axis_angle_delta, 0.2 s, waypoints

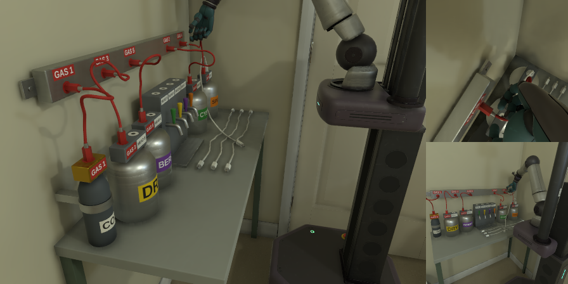R 654 -170 367, 32 72 -62, 20 -69 -70, 15, tips 17 26 107, 17 68 108, 6 44 75, -10 40 67, -22 39 59. Base. Camera 251 1084 508, 22 -88 -41, -97 -24 0

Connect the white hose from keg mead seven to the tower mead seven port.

position: -1.9 0.3 1.4; rotation: -0.40 -0.55 0.73 13.4; gripper: 1.5; thumb: 0.0 0.0 -0.1; index: 0.0 0.1 0.0; middle: 0.1 0.0 0.0; ring: 0.0 0.0 0.0; little: 0.0 0.0 0.0
base: 0.0 0.0 0.0
